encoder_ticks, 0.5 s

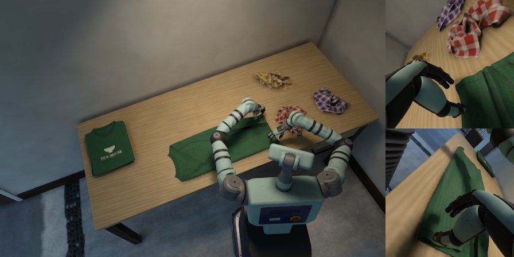R joints 69 51 -44 106 122 -88 -11, 480 -80 860, 0 0 -100, -12 99 0, 42, tips 12 12 105, 18 67 106, 4 67 105. L joints 91 32 -62 63 103 -67 8, 662 -3 859, 0 0 -100, -55 84 0, 42, tips 13 -12 105, 17 -67 105, 4 -67 105. Torso joints 152. Base. Camera -316 315 2394, 51 7 -86, -2 -100 -9
2831,2634,1548,3250,3441,1048,1925,42,12,12,105,18,67,106,4,67,105,3084,2414,1341,2770,3220,1291,2137,42,13,-12,105,17,-67,105,4,-67,105,152,0,0,2048

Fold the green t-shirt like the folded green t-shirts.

2829,2619,1542,3235,3455,1033,1889,42,12,12,105,18,67,106,4,67,105,3080,2390,1352,2730,3240,1287,2080,43,13,-12,105,17,-66,105,4,-67,105,152,0,0,2048
